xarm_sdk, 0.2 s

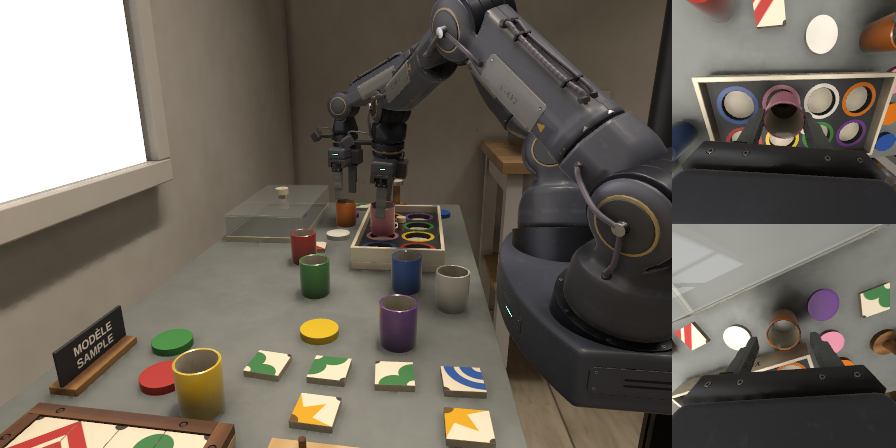R 514 -446 94, 0 0 -100, -28 -96 0, 74. L 400 -257 101, 8 -12 -99, -11 -99 11, 54. Base. Camera 320 740 366, 18 -94 -29, -98 -18 -3
right.set_servo_cartesian([514.4, -445.9, 93.6, -180.0, -0.1, -16.2])
right.set_gripper_position(572)
left.set_servo_cartesian([399.6, -256.9, 100.5, 173.5, -5.1, -5.8])
left.set_gripper_position(414)
base.move(0.0, 0.0, 0.0)

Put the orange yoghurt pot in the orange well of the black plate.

right.set_servo_cartesian([514.1, -446.1, 84.5, -180.0, 0.0, -16.3])
left.set_servo_cartesian([398.9, -256.2, 91.7, 173.5, -5.1, -5.8])
left.set_gripper_position(386)
base.move(-0.2, -0.1, 0.0)
